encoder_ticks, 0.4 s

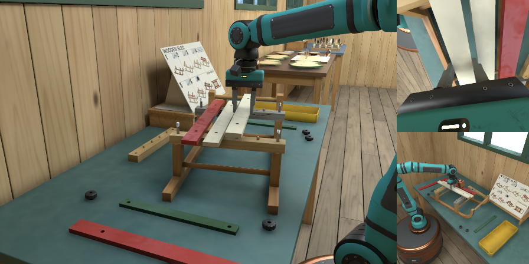R joints 31 -15 117 0 79 56, 433 -222 200, 0 0 -100, 100 5 0, 41. Camera 275 813 482, 27 -91 -33, -96 -28 0
2398,1872,3374,2046,2946,2690,41

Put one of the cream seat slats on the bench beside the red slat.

2389,1868,3360,2046,2964,2698,31
